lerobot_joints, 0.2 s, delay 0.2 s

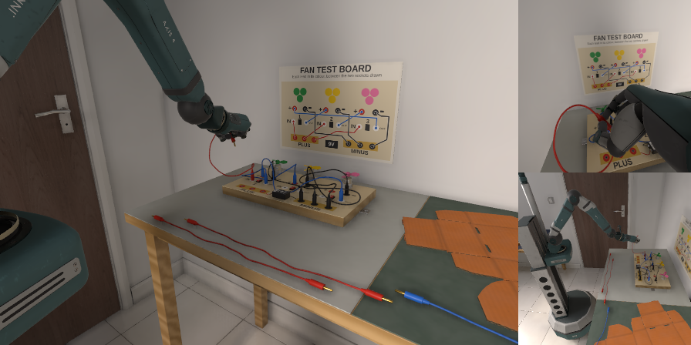R joints 9 32 114 -29 55, 702 -61 180, 62 40 -67, 64 -76 13, 0, tips 18 35 106, 19 55 108, 7 45 62. Torso joints 597. Base. Camera -124 -415 364, 90 30 -31, 31 -95 -3
{"j1.pos": 8.7, "j2.pos": 32.0, "j3.pos": 114.1, "j4.pos": -28.7, "j5.pos": 55.1, "grip.pos": 0, "thumb_x.pos": 18.1, "thumb_y.pos": 35.2, "thumb_z.pos": 106.2, "index_x.pos": 19.2, "index_y.pos": 55.2, "index_z.pos": 107.7, "middle_x.pos": 6.8, "middle_y.pos": 45.2, "middle_z.pos": 62.5, "t1.pos": 596.5, "forward.pos": 0.0, "left.pos": 0.0, "turn_left.pos": 0.0}

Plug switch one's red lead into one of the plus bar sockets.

{"j1.pos": 6.9, "j2.pos": 44.7, "j3.pos": 110.2, "j4.pos": -40.9, "j5.pos": 69.5, "grip.pos": 0, "thumb_x.pos": 19.2, "thumb_y.pos": 40.2, "thumb_z.pos": 104.5, "index_x.pos": 19.9, "index_y.pos": 49.2, "index_z.pos": 103.8, "middle_x.pos": 6.7, "middle_y.pos": 45.2, "middle_z.pos": 61.9, "t1.pos": 596.5, "forward.pos": 0.1, "left.pos": 0.0, "turn_left.pos": 0.0}
